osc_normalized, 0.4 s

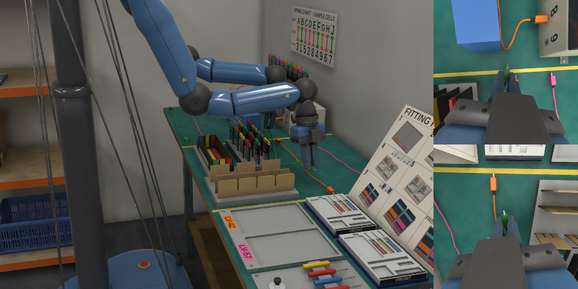R 538 -354 56, 5 -17 -98, -99 -14 -3, 12. L 566 26 63, 10 42 -90, 96 -29 -3, 12. Base. Camera -121 -1540 622, 28 89 -35, 95 -30 -1

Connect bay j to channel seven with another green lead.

[0.275, 0.482, 0.201, 0.036, -0.058, 0.394, 1.00, 0.138, 0.272, 0.258, -0.021, -0.014, -0.439, 1.00, 0.000, 0.000, 0.000]
